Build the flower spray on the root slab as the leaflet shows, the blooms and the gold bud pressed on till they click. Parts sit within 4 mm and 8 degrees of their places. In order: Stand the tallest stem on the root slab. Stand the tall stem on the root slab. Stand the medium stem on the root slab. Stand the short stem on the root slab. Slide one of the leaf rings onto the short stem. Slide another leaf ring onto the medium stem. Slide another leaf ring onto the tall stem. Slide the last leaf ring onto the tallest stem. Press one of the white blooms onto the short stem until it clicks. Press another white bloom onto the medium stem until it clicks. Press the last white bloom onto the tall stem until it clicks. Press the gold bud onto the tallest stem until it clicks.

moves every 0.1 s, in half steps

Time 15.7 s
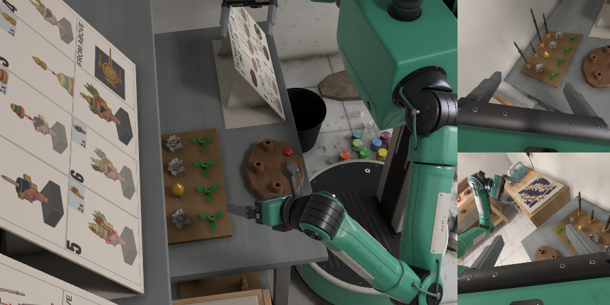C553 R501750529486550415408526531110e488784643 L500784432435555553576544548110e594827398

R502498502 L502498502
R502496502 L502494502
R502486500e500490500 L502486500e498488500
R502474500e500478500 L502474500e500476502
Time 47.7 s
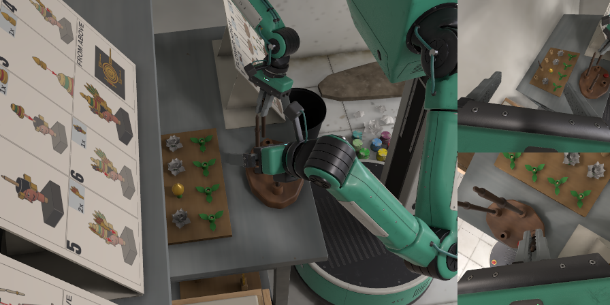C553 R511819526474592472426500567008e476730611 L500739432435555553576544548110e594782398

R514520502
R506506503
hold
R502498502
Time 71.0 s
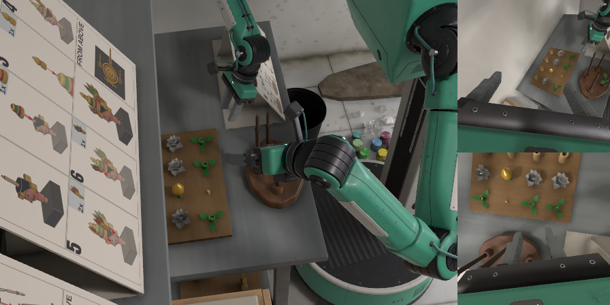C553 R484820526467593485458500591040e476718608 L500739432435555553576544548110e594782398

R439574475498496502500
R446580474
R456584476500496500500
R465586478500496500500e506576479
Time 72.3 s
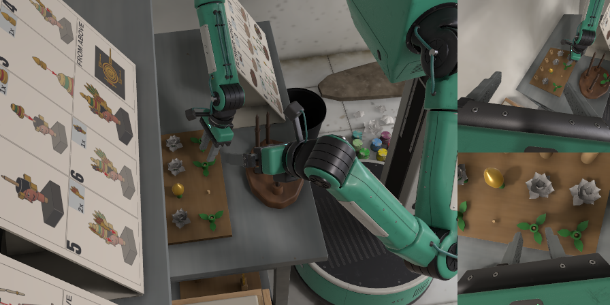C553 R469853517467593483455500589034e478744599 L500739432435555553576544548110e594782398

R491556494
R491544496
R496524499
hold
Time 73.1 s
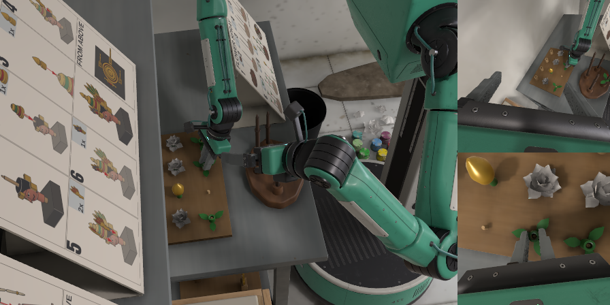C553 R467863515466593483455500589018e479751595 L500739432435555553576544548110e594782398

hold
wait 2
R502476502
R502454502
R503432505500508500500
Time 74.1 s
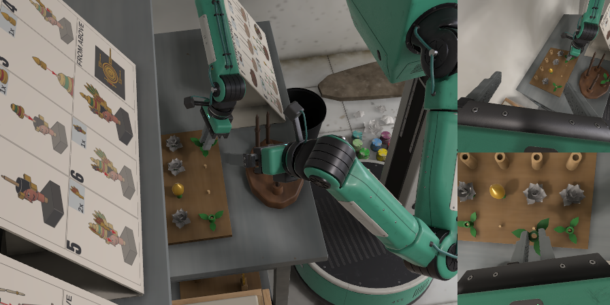C553 R469839518464592487467501594017e476736602 L500739432435555553576544548110e594782398

R537404529500522498500
R549410533502520500500
R559418535502520500500
R569428533500522500500
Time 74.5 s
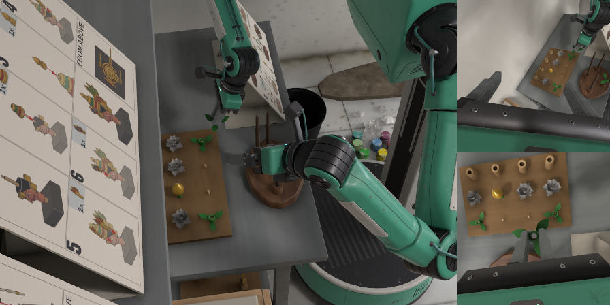C553 R479819525463593493482500598017e476726608 L500739432435555553576544548110e594782398

R580438531500522500500e498472502
R591454525500522498500
R599470516502522498500
R601490504502520500500
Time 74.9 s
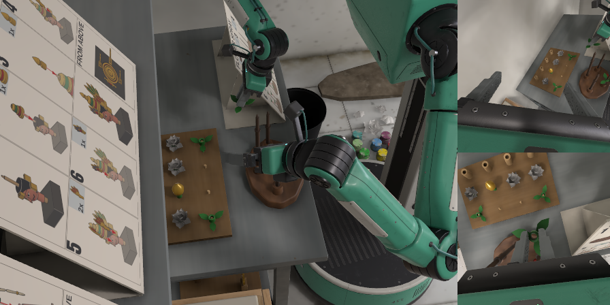C553 R498808530462593499499501600017e475724605 L500739432435555553576544548110e594782398

R594508495500516500500
R569520492500510500500
R541524495
R520516500
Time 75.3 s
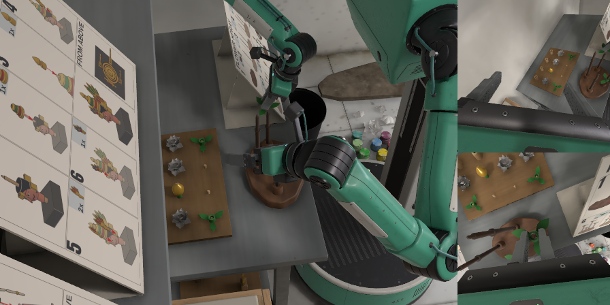C553 R513812528462593502507500600017e475732593 L500739432435555553576544548110e593782397

hold
hold
hold
R504508501
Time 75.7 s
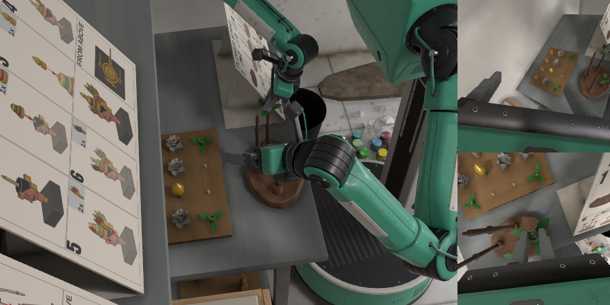C553 R513812528462593502507500600017e475733593 L500739432435555553576544548110e593782398

R504516503500500498500
R504520503
R502520502
R502520502
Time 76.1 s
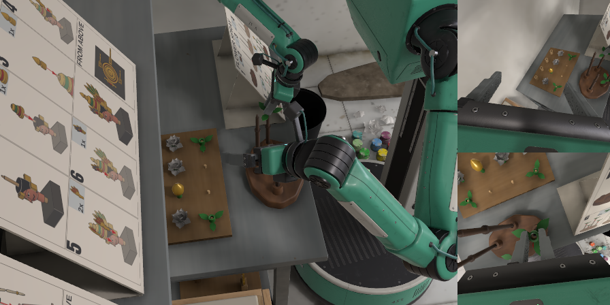C553 R514817528463593503507500600017e476735592 L500739432435555553576544548110e593782398

R501520504
R501526504
R502534502
R502542502
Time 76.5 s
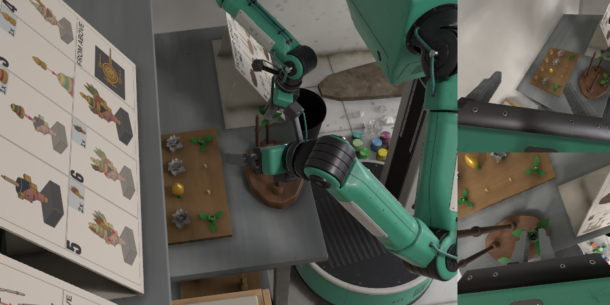C553 R514823528463593503507500600017e476739592 L500739432435555553576544548110e593782398

R502544502
R502534502
R502524502
R502512502
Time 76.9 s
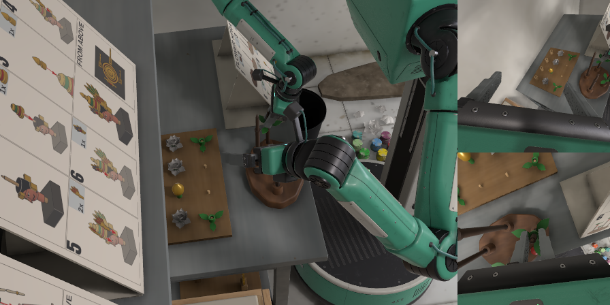C553 R514831528463593503507500600017e478745592 L500739432435555553576544548110e593782398

hold
hold
hold
R502498502500500500514
R502494502
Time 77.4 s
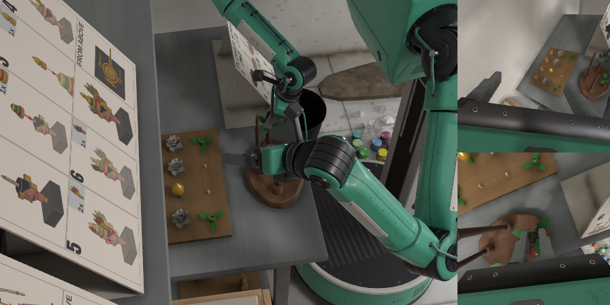C553 R514831528463593503507500600026e478745591 L500739432435555553576544548110e593782398

hold
hold
hold
hold
hold
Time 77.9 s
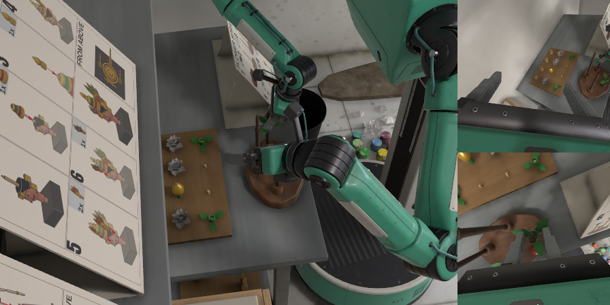C553 R514830528463593503507500600031e478744591 L500739432435555553576544548110e593782398

R504474503
R506448501500498500500
R500424500500490500500
R488410498500482502500e487420514
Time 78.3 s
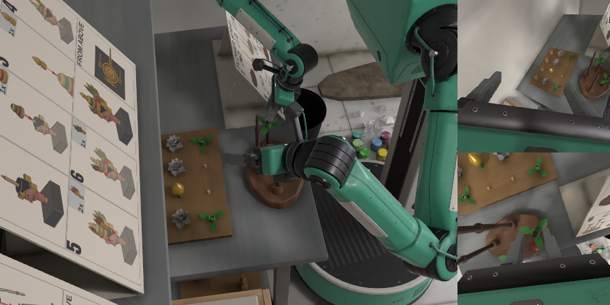C553 R514818528463593501502500600031e476738592 L500739432435555553576544548110e593782398

R467410494500478502500
R446420486500476500500
R427436477500474500500
R419454467498474500503
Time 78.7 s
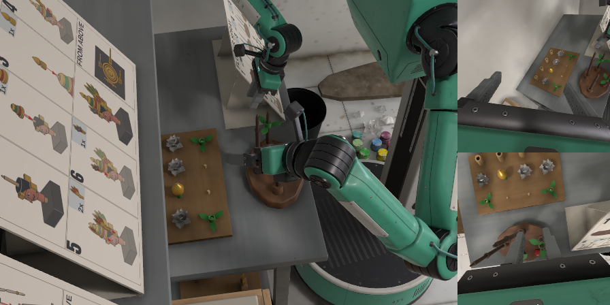C553 R501802523463593493483500598031e475720600 L500739432435555553576544548110e594782398

R417474455498474500500
R419490443500474502500
R429510430500474502500
R442526425498474502500
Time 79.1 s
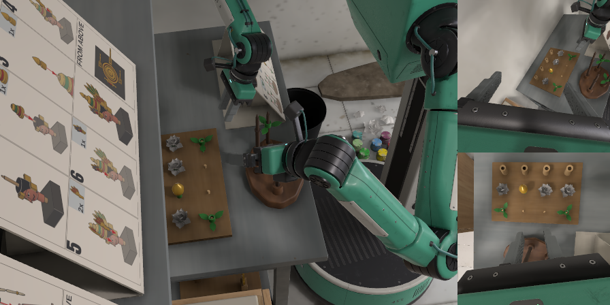C553 R484802509465593486464500593034e475716600 L500739432435555553576544548110e594782398

R457542423498474502500
R467552421500474502504
R477562423500474502500
R489570427498476502500e507548436
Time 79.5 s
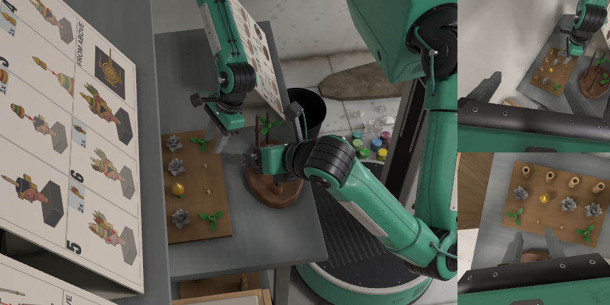C553 R477814492467592479446500584038e475723587 L500739432435555553576544548110e594782398

R496576430498474502500e511552437
R499580437498474502500e515556442
R502588443498474502500e517558442
R505590452498476502500e519562449
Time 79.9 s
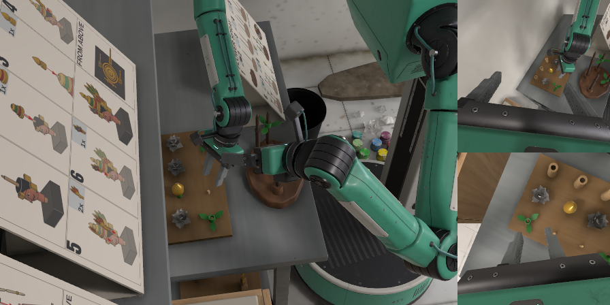C553 R476832478471592473431500573038e478734574 L500739432435555553576544548110e594782398

R505590460500478500500
R503586470500484500500
R503570482498492502500
R503548494498496502500
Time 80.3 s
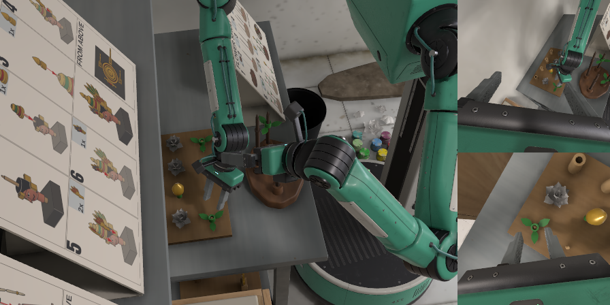C553 R475849471474592470424500565038e483746566 L500739432435555553576544548110e594782398

R504524501
hold
hold
hold
hold
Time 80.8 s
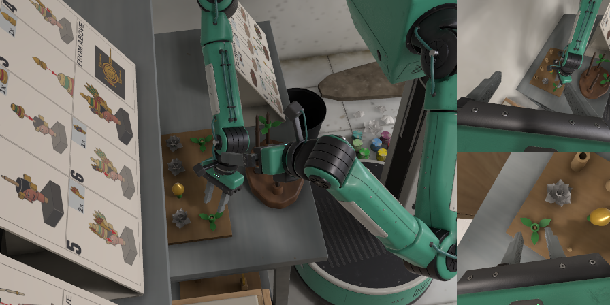C553 R476851471474592469424500565038e483748566 L500739432435555553576544548110e594782398

hold
R498514500
R494530497500502500493
R493542495
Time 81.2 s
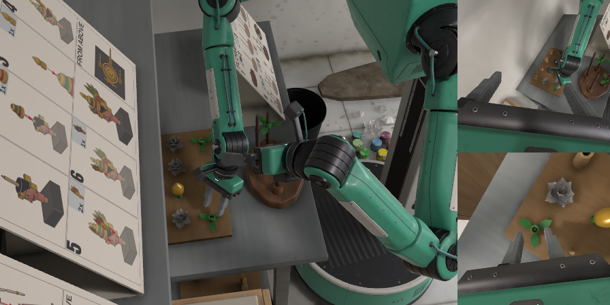C553 R475855470474592470424500565031e485751565 L500739432435555553576544548110e594782398

R491542494
R495536495500500500500
R498526498
R498512500
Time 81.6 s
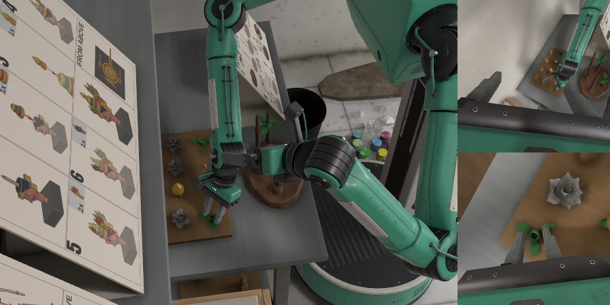C553 R473863469474592470425500566031e488757562 L500739432435555553576544548110e594782398

hold
R502498502
R502498502500500500468
hold
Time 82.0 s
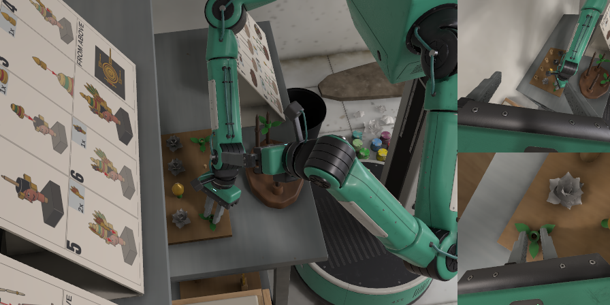C553 R473863469474592470425500566018e488758561 L500739432435555553576544548110e594782398

hold
hold
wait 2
R502478502
R504454501500502500500
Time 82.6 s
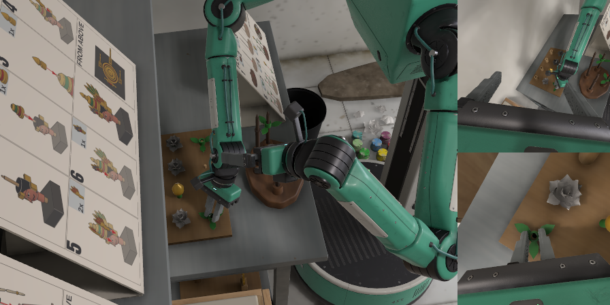C553 R473860469474592470425500566017e488757562 L500739432435555553576544548110e594782398

R516434501500508500500
R529422499500514500500e484452501
R543416500500518500500e486452498
R551412499500520500500e489452496
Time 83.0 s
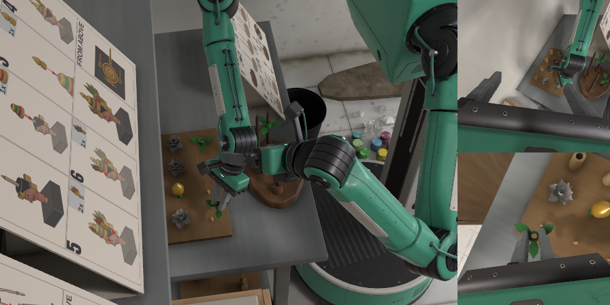C553 R480844469471592473432500574017e484747563 L500739432435555553576544548110e594782398

R556412504500522500500e491456494
R559412509500522500500e494458491
R563414513500522500500e496458491
R564418518500520498500e495458493
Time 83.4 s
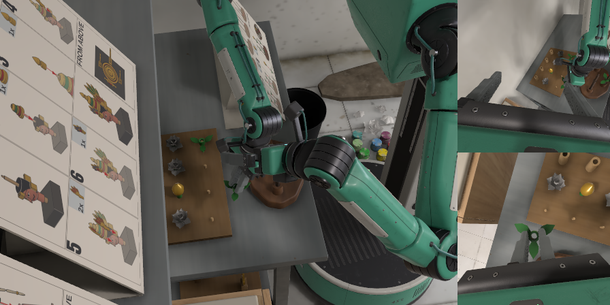C553 R493825470466591478445500584017e482737562 L500739432435555553576544548110e594781398

R565422524500520498500
R566424530502522500500
R568428539502522500500
R571434545500520500500
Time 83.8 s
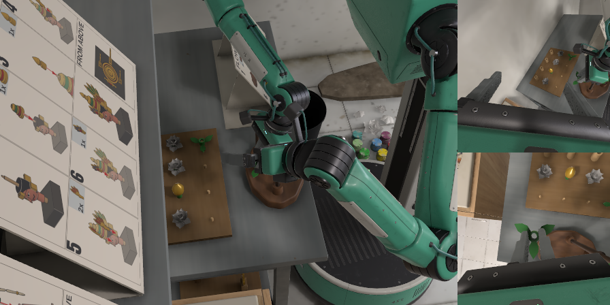C553 R507809477463592483459500591017e481728562 L500739432435555553576544548110e594782398

R565448554500520500500
R560460560502518498500
R546480549502510498500
R530500536
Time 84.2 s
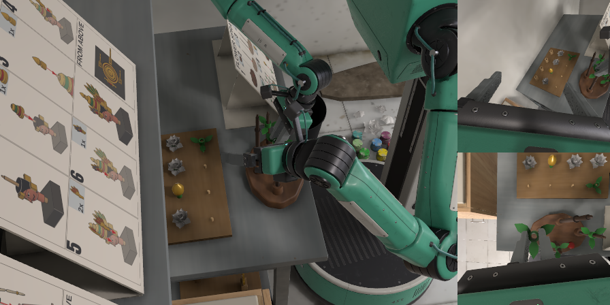C553 R518802488462592487468500595017e481725563 L500739432435555553576544548110e594782398

R516506521
hold
hold
hold
R500508502
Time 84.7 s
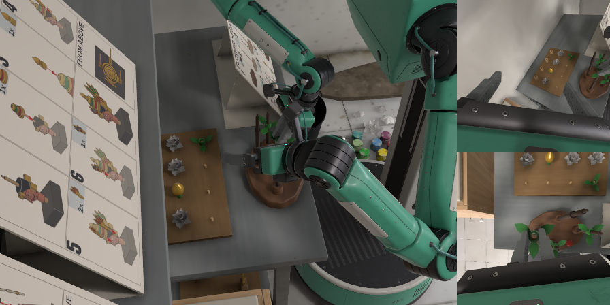C553 R519803490462592488468500595017e481726563 L500739432435555553576544548110e594782398

R499516504
R499518504
R502518502
R502520502
